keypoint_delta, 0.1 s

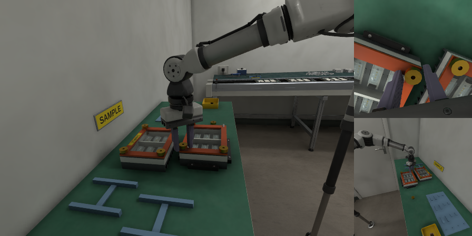R 1 279 492, -1 100 0, -92 -1 -39, 33. Base. Camera 346, -2 36 93, 100 6 0

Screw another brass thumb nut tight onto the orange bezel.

R509498479499500501499500501 B500500500
